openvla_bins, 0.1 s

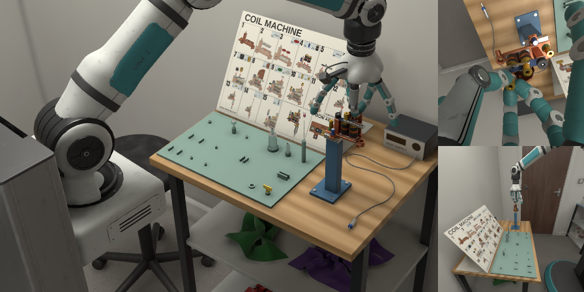R 308 -84 1601, 5 80 60, 34 -58 74, 5, tips 0 -10 145, 89 -29 145, 6 8 146, -7 8 146, -89 -29 145. Base. Camera 1162, -6 -80 -59

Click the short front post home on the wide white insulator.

128 127 127 128 128 128 15 128 128 128 128 128 128 128 128 128 128 128 128 128 128 128 128 128 128
